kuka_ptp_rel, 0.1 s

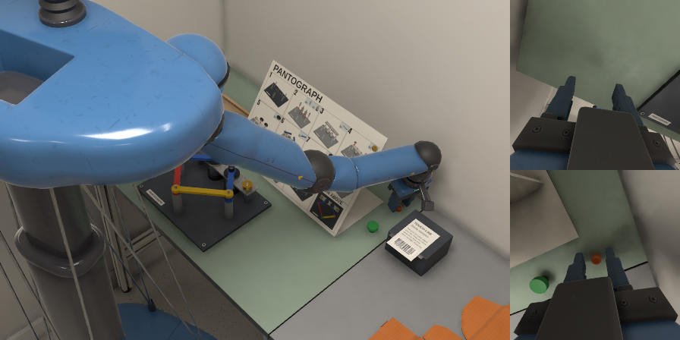R joints 39 40 43 12 -85 -95, 554 -535 805, 12 18 -98, 82 -57 0, 34. L joints 8 -9 121 0 -112 -8, 367 254 848, 0 0 -100, -1 -100 0, 60. Torso joints 685. Base. Camera -679 -744 2146, 62 33 -72, 47 -88 0

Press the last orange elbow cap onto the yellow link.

R: PTP_REL {A1 -0.01, A2 0.20, A3 -0.80, A4 0.02, A5 0.59, A6 -0.12}
